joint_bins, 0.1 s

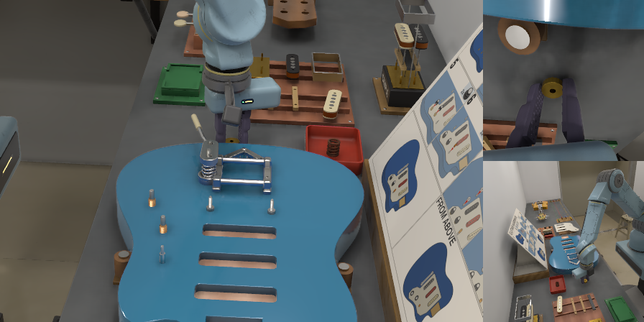R joints -14 41 11 112 -25 33 -81, 499 178 13, -1 0 -100, -94 -33 1, 22. Torso joints 525. Base. Camera 525 -871 583, 0 87 -50, 100 2 4

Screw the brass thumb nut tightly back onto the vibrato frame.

129 126 129 128 128 130 127 49 128 128 128 128
